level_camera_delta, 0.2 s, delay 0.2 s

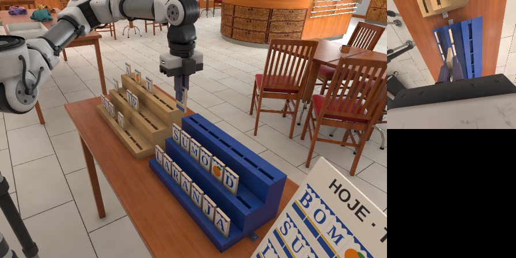R -27 317 695, -1 100 0, 82 1 57, 7. Base. Camera 592, 1 52 85, 100 -2 0

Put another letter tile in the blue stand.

R563492413500500500493
